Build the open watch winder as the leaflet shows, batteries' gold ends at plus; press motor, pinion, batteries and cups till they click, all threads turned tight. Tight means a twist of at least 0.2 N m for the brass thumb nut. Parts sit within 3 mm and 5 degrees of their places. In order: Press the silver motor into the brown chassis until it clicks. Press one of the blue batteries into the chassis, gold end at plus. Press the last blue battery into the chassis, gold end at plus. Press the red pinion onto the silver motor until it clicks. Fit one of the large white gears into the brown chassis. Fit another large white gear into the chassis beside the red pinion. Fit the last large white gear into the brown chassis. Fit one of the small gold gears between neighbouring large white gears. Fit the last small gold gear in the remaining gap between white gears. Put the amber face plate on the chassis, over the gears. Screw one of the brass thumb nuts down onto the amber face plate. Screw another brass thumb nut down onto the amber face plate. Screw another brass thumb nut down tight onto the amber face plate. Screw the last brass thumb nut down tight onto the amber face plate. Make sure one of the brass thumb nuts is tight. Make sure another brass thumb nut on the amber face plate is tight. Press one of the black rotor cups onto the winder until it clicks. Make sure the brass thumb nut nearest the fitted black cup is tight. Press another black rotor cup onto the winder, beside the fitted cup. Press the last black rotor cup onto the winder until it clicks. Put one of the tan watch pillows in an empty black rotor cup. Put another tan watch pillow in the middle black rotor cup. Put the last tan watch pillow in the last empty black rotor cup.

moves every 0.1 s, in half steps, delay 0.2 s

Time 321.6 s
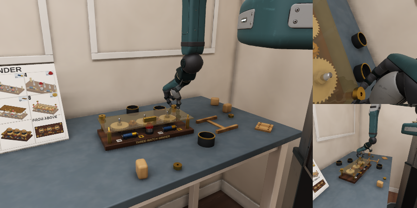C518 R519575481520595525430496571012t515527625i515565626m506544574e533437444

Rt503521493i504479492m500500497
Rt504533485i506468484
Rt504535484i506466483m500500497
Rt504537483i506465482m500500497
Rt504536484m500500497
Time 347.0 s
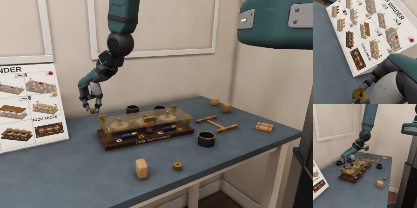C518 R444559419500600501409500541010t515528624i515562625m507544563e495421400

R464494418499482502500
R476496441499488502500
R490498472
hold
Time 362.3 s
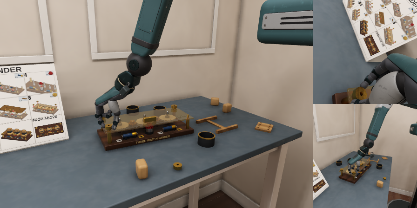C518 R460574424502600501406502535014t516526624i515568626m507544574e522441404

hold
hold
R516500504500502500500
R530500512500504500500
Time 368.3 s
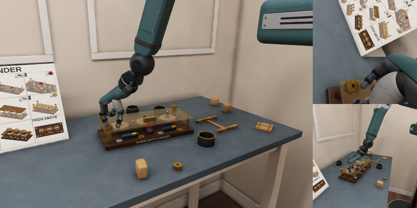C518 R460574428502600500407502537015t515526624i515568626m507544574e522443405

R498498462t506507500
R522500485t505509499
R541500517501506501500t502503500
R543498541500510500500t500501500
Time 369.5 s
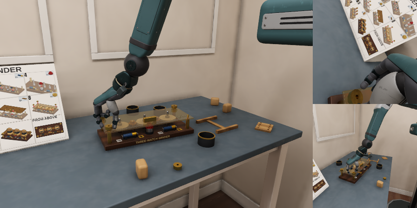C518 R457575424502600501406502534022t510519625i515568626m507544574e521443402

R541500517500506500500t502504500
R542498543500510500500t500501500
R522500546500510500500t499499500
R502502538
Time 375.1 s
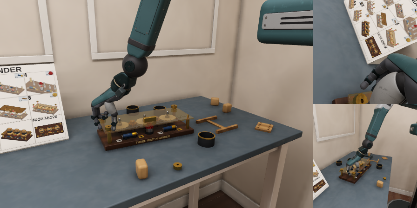C518 R456575421502600501405502532019t514522625i515568626m507544574e521443402

R543500541500510500500t500501500
R522500546500510500500t499499500i500499499
R501502540500506500500
R475500512500500500500i499496499
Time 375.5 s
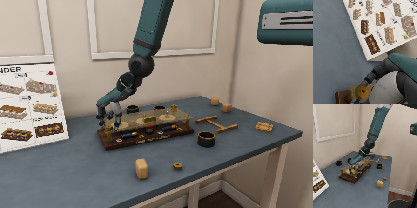C518 R463575426502600501407501536016t516527625i515572627m507544574e523441406

R460500484500494500500i500499500
R462500461500490500500
R475500451500490500500i500501500
R498498462t507507499
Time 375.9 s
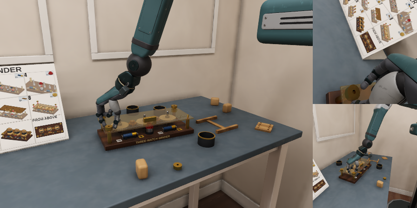C518 R458575426502600501406502535018t511522625i515567625m507544574e521443404

R522498485t505509499
R540500519500506500500t502503500
R543500541500510500500t499500500
R522500546500510500500
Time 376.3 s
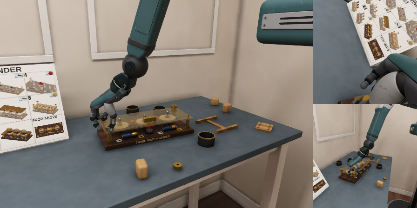C518 R459575421502600501405502532014t516527624i515568625m507544574e521441403

R504500537500508500500t499499500i500494499
R485500505500500500500i500496500
R478500474500494500500i500499500
R484500474500494500500
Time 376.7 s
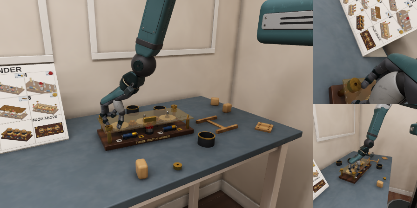C518 R462575429501600501408501538015t515526624i515568625m507544574e523442406

hold
hold
hold
R517500502500502500500
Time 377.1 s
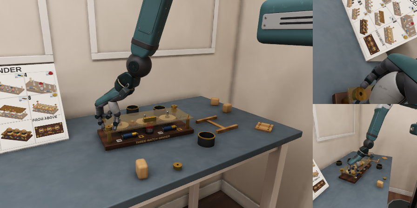C518 R460575425502600501406501535015t515526624i515568625m507544574e522442404

R530500509500504500500
R519500524500506500500
R499500530
R473500511500500500500i500498500
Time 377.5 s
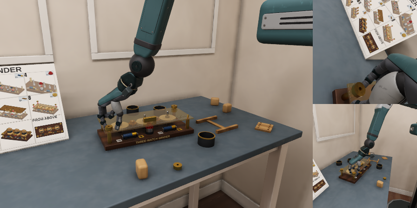C518 R463575426502600501407501537016t515526624i515570626m507544574e523441406

R457500484500494500500i500499500
R461500460500490500500
R476500450500490500500
R498498462t509506500
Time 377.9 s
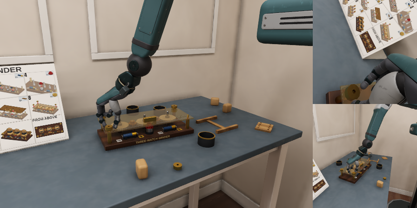C518 R458575427502600501407502536018t510522624i515567625m507544574e521443404

R518498484t510510500
R524500512500504500500t504504500
R516500532500506500500t500501500
R506500525t498499500
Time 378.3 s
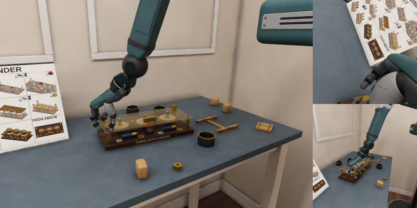C518 R459575420502600501405501532014t516526624i515567625m507544574e521442403

R500500508500502500500
Rt499499500
hold
R501500501
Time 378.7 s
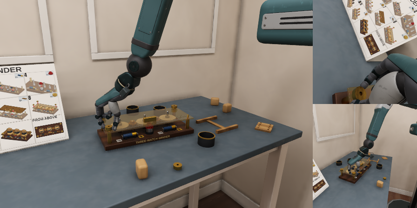C518 R460575424502600501406501535014t515526625i515567625m507544574e522442404

hold
R501500499504494501500t500498500i500502500
R501500496513484501500
R501500496517478500500i500502500
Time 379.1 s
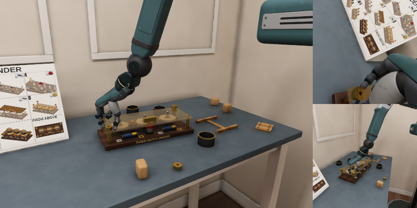C518 R460575425502600501406501535015t515525625i515567625m507544574e522442404

R501500496518476501500
R501500496521476501500
R501500496521474501500
R501502496521476501500t499500500
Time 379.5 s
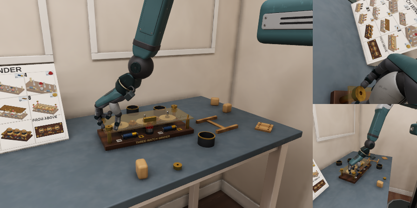C518 R460575424500599514402497519018t516524625i515569625m507544574e521442403

R501502496521476501500
R501504496521476501500
R501504496521478501500
R501504496521478501500
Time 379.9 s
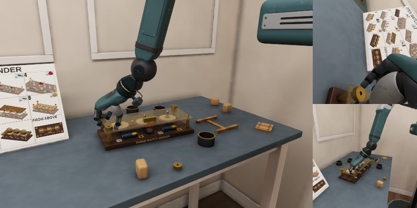C518 R460575424495596529400495500018t515524625i515570625m507544574e521442402

R501504496521478501500
R503502497517484500500
R501502499508492500500
hold
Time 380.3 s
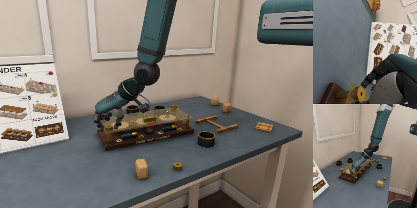C518 R460575424489590542402496483017t515524624i515570625m507544574e520443401

hold
R499500499t500505500i500495500
hold
Rt501506500i500495500
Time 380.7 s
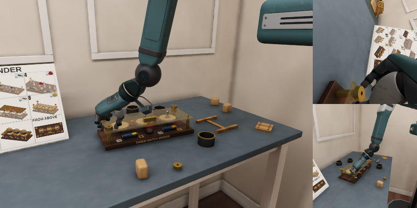C518 R460575424488589544402497481017t515524625i515569625m507544574e520444401

Rt501505500i500495500
Rt501502500i500499500
Rt501505498i501494498
Rt501510497i501489497m500500497
Rt501507498i501493498
Rm500500497
Rm500500497
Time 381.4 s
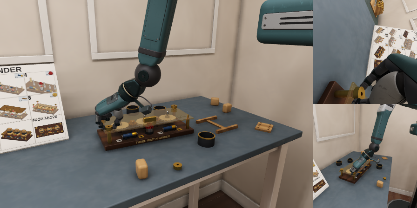C518 R460575424488589544402496481009t515529624i515564625m507544571e520444401

Rm500500497
Rm500500497
hold
Rm500500497
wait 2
R500500500493506499500m500501498
R499500501487512499500
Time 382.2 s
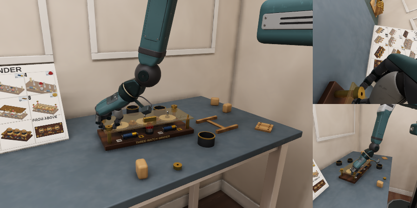C518 R460575424488589544402496481009t515529624i516564625m507544566e520444401

R499498501486514498500
R499498501486516498500
R499498504482518499500
R499498504479522499500m500500499
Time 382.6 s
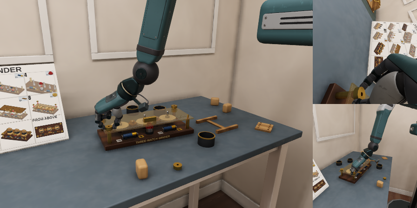C518 R460575424493593536400496491010t514529624i516564625m507545564e521443401

R499498504479524499500t503508498i500493498
R499498504479526502500t504509498i501492498
R500498506479528502500t505511497i501491497
R500498506480526503500t506513497i501489497
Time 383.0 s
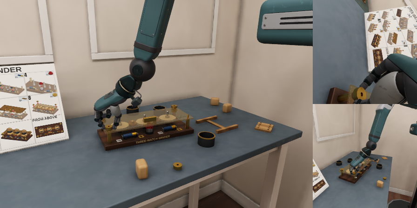C518 R460575424498598521400496509010t512529624i516563625m507545563e521442402

R502500504487516502500t506515496i501488496
Rt507517495i501487496
hold
Rt508517495m500500499
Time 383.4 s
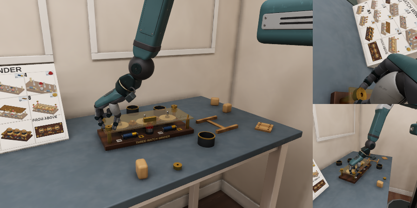C518 R460575424499599512402497521010t511529624i516563625m507545563e521442403

Rt508516495
hold
R503498503500502500500
R504498504
Rt509516496i502487496
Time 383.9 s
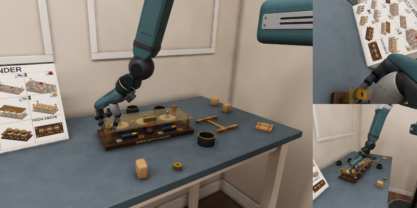C518 R460575424499599512402497521010t511529624i515563625m507545562e521442403

hold
hold
R503500506492514503500t509525491i504478492m500500501
R502500507482526505500t510534485i506469486
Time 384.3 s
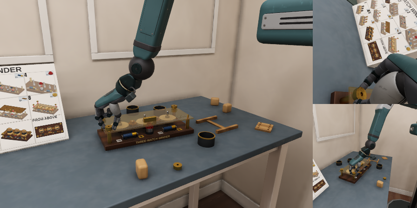C518 R460575424499599512402497521009t513529624i516563625m507545562e521442403

R504498507480528506500i505469485
R503500506482526508500t511535484i504468484
R504500507482526508500i506469485
R506498508483526509500
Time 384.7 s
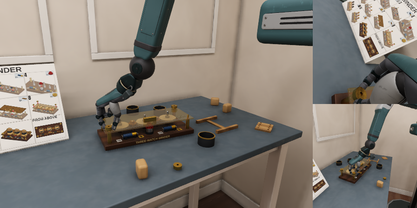C518 R460575424496600501407496537008t512530624i516563625m507545563e522442404

R506500508482528510500
R506500508482528510500
R504500507487518507500
Rt515535484m500500499
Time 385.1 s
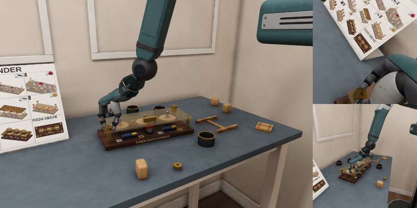C518 R460575424489599489416496555008t510530624i516563625m507545563e522443405

hold
hold
R499500499500500500500
hold
